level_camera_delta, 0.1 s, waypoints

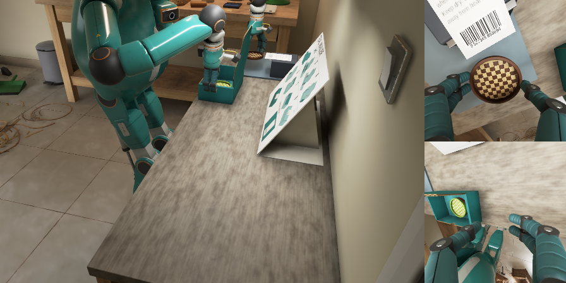R 15 437 984, 4 92 38, -23 38 -90, 47, tips 0 -33 145, 12 31 146, -12 32 147. L 200 502 1451, 1 100 0, -71 1 -71, 85, tips 0 52 146, 12 -50 147, -12 -49 147. Base. Camera 1383, 1 57 82, 100 -2 0

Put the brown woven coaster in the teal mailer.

R500500500499500500501t500500500i500500500m500500500 L484478492500497501485t500492500i500508500m500506500 B499500500
